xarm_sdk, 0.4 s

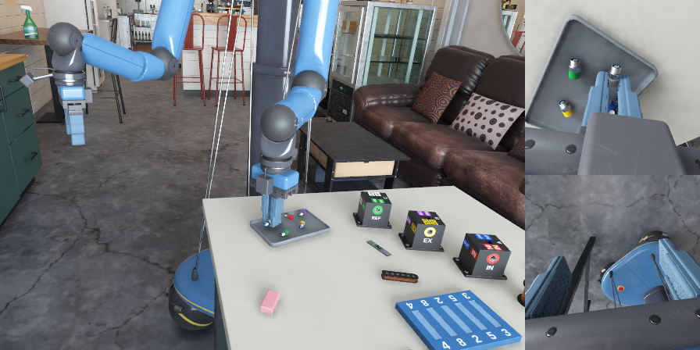R 537 -230 148, 5 1 -100, -53 -85 -4, 94. L 454 283 28, 0 0 -100, -18 -98 0, 11. Base. Camera 1153 594 463, -83 -40 -40, -46 89 6
right.set_servo_cartesian([537.3, -230.0, 148.3, -177.9, -2.2, -31.9])
right.set_gripper_position(850)
left.set_servo_cartesian([454.5, 283.5, 28.3, 180.0, 0.2, -10.6])
left.set_gripper_position(100)
base.move(0.0, 0.0, 0.0)

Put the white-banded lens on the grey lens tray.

right.set_servo_cartesian([537.3, -230.1, 148.2, -177.9, -2.2, -31.9])
left.set_servo_cartesian([455.0, 283.5, 16.7, 180.0, 0.1, -10.6])
left.set_gripper_position(235)
base.move(-0.1, 0.0, 0.0)
